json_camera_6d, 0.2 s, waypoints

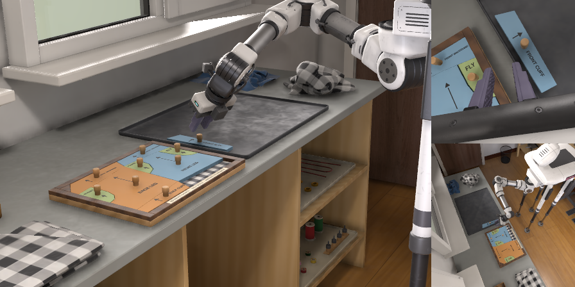R -43 -49 1892, -37 59 72, 78 -23 59, 28. Base. Camera 670, -3 -94 -33
{"arm": {"position": [-0.043, -0.049, 1.892], "rotation": [-0.505, -0.778, 0.373, 0.779, -0.225, 0.585], "gripper": 0.028}, "base": [0.000, 0.000, 0.000]}

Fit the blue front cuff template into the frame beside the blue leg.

{"arm": {"position": [-0.034, -0.054, 1.929], "rotation": [-0.505, -0.779, 0.372, 0.780, -0.227, 0.584], "gripper": 0.028}, "base": [0.000, 0.000, 0.000]}
